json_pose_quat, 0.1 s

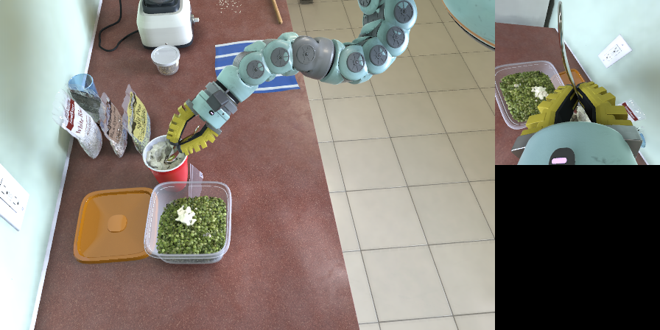R 364 466 224, 18 88 -44, 77 16 62, 0. Camera -25 715 802, 37 -42 -83, -76 -65 -2
{"arm": {"position": [0.364, 0.466, 0.224], "rotation": [0.157, -0.408, -0.744, -0.505], "gripper": 0.000}}

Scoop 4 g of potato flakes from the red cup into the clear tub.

{"arm": {"position": [0.374, 0.459, 0.218], "rotation": [0.118, -0.399, -0.741, -0.527]}}
